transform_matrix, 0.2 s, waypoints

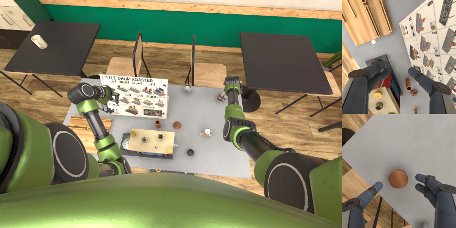R 670 -328 66, 0 1 -100, -86 51 0, 69, tips 0 -44 145, 12 43 146, -12 42 146. L 424 358 245, 0 0 -100, 91 -40 0, 38, tips 0 28 145, 12 -27 146, -12 -27 146. Base. Camera 89 2 957, 40 4 -91, 10 -100 0
right matrix: -0.505 -0.863 0.003 0.670 -0.863 0.505 0.006 -0.328 -0.007 0.000 -1.000 0.066; gripper: 0.069; thumb: 0.000 -0.044 0.145; index: 0.012 0.043 0.146; middle: -0.012 0.042 0.146
left matrix: 0.404 0.915 0.004 0.424 0.915 -0.404 0.001 0.358 0.003 0.003 -1.000 0.245; gripper: 0.038; thumb: 0.000 0.028 0.145; index: 0.012 -0.027 0.146; middle: -0.012 -0.027 0.146
base: 0.000 0.000 0.000

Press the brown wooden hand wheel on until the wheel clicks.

right matrix: -0.504 -0.864 0.000 0.674 -0.863 0.504 0.003 -0.325 -0.003 0.001 -1.000 0.065; thumb: 0.000 -0.043 0.145
left matrix: 0.411 0.912 0.003 0.428 0.912 -0.411 -0.002 0.361 -0.001 0.003 -1.000 0.243; index: 0.012 -0.028 0.147
base: 0.001 0.001 0.000
